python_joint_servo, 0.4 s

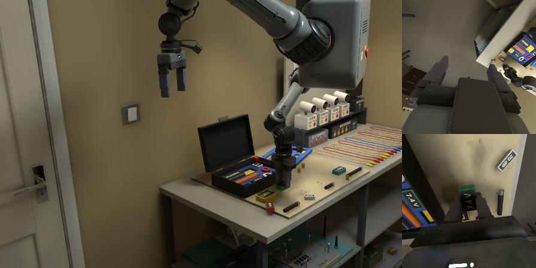R joints 36 39 -97 107 -55 -51 77, 204 -146 77, 0 0 -100, -93 37 0, 33. L joints -38 136 45 113 -72 30 149, 448 291 545, 0 0 -100, 0 -100 0, 94. Torso joints 749. Base. Camera -228 1445 803, 43 -85 -29, -90 -44 -4
right.servo_j([0.623, 0.674, -1.687, 1.876, -0.968, -0.892, 1.336])
right.gripper.move(0.033)
left.servo_j([-0.667, 2.369, 0.787, 1.975, -1.260, 0.522, 2.606])
left.gripper.move(0.094)
torso.move(0.749)
base.move(0.000, 0.000, 0.000)

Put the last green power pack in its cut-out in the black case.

right.servo_j([0.749, 0.631, -1.571, 1.808, -1.181, -0.746, 1.407])
right.gripper.move(0.022)
left.servo_j([-0.667, 2.370, 0.787, 1.974, -1.260, 0.523, 2.606])
